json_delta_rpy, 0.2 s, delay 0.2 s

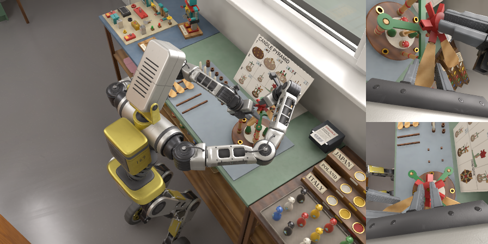R 535 -209 286, 2 58 -82, 100 -4 0, 13. L 446 -233 266, 51 -39 -77, 29 -77 58, 36. Base. Camera -423 -808 1508, 39 49 -78, 75 -66 -4

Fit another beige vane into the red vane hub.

{"left": {"position": {"x": 1.2, "y": 0.7, "z": 0.1}, "rotation": {"roll": 0.1, "pitch": 0.1, "yaw": 0.3}, "grip": 0.23}}
